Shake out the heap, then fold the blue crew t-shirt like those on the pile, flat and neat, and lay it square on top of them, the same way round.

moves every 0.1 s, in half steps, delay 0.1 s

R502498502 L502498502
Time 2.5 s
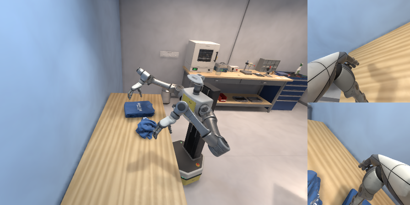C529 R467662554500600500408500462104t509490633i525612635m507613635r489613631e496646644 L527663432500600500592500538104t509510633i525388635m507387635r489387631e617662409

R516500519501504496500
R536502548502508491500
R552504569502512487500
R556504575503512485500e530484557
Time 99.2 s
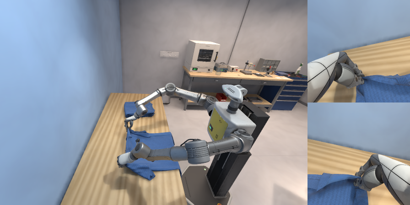C529 R451717494494594466402500519000t517544635i526554636m503550635r489549631e546634553 L457716410489594532595500532000t517459635i525447635m506447636r489449632e558627365

Rt504534483 Lt505463482 B544500500
Rt504534483 Lt505463482 B540501500
Rt504534483 Lt505463482 B536501500
Rt504534483 Lt505463482 B531501500
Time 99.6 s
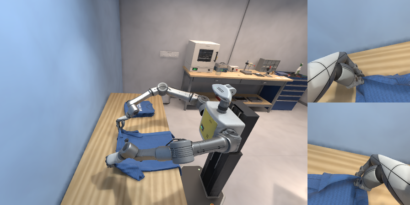C529 R434716493493594466402500519000t517544635i526554636m503550635r489549631e529634552 L440716409489594532595500532000t517459635i525447635m506447636r489449632e541626363

Rt504534483 Lt505463482 B526500500
Rt504534483 Lt505463482 B520500500
Rt504534483 Lt505463482 B513500500
Rt504534483 Lt505463482 B507500500
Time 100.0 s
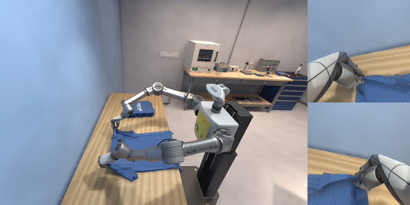C529 R425717493494594466402500519000t517544635i526554636m503550635r489549631e520634552 L431716408489594532595500532000t517459635i525447635m506447636r489449632e532626363

Rt504534483 Lt505463482
Rt504534483 Lt505463482
Rt504534483 Lt505463482
Rt504534483 Lt505463482
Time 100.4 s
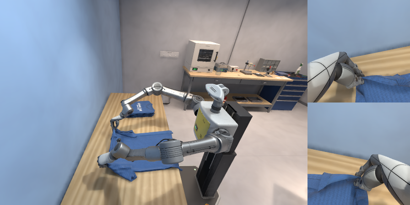C529 R425716493493594466402500519000t517544635i526555636m503550635r489549631e519634552 L431716408489594532595500532000t517459635i525447635m506447636r489449632e531626363

Rt504533483 Lt505463482
Rt504533483 Lt505463482
Rt504533483 Lt505463482
Rt504534484 Lt505463482
Rt504534484 Lt505463482
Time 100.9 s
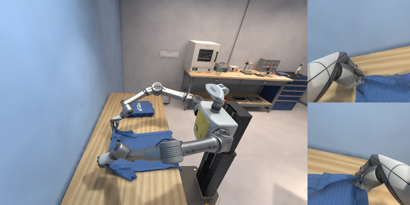C529 R425716493493594466402500519000t517544635i526555636m503551635r489549631e519634552 L431716408489594532595500532000t517459635i525447635m506447636r489449632e531627363

Rt504534484 Lt505463482
Rt504534483 Lt505463482
Rt504533483 Lt505463482
Rt504533483 Lt505463482
Rt504533483 Lt505463482
Rt504534483 Lt505463482
Rt504534484 Lt505463482
Rt504534484 Lt505463482
Rt504534483 Lt505463482 B502500500
Rt504534483 Lt505463482 B509500500
Rt504533483 L502498500t505463482 B519500500
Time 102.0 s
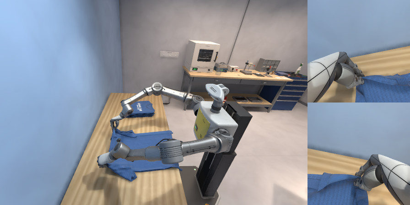C529 R425716493493594466402500519000t517544635i526555636m503550635r489549631e519634552 L431716408489594532595500532000t517459635i525447635m506447636r489449632e531627363

Rt504533483 Lt505463482 B529500500
Rt504533483 Lt505463482 B533500500
Rt504534484 Lt505463482 B532501500
Rt504534484 Lt505463482 B525501500
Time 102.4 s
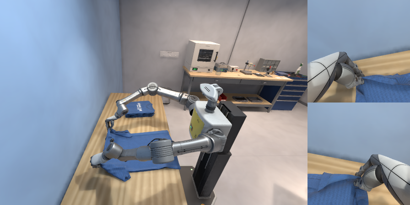C529 R410717492494594466402501519000t517544635i526554636m503550635r489549631e505635550 L416717407490594532595499532000t517459635i525447635m506447636r489449632e518627362

Rt504534484 Lt505463482 B515500500
Rt504534483 Lt505463482
Rt504533483 Lt505463482
Rt504533483 Lt505463482
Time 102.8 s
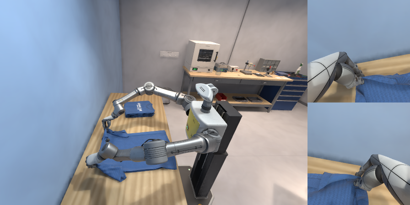C529 R408716492493594466402500519000t517544635i526555636m503551635r489549631e502634551 L414715407489594532595500532000t517459635i525447635m506447636r489449632e514626361

Rt504533483 Lt505463482
Rt504534483 Lt505463482
Rt504534484 Lt505463482
Rt504534484 Lt505463482
